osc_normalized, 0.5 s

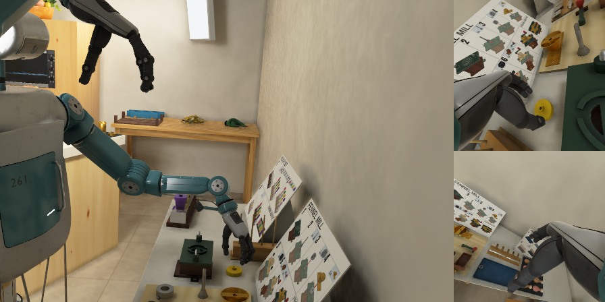R 438 -177 611, 0 0 -100, 100 0 0, 96, tips 15 -12 123, 21 106 124, 4 106 125. L 557 366 60, 0 0 -100, -87 50 0, 59, tips 15 -10 124, 21 -83 125, 4 -83 125. Base. Camera 804 -838 662, -23 95 -21, 96 25 7

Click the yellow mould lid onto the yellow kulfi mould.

[0.000, 0.000, 0.000, 0.000, 0.000, 0.000, -1.00, 0.000, 0.000, 0.000, 0.000, 0.000, 0.000, 0.000, 0.000, 0.000, -0.001, -0.002, -0.216, -0.001, 0.000, -0.013, -0.22, 0.000, 0.000, 0.000, 0.000, 0.000, 0.000, 0.000, 0.000, 0.000, 0.000, 0.000, 0.000]
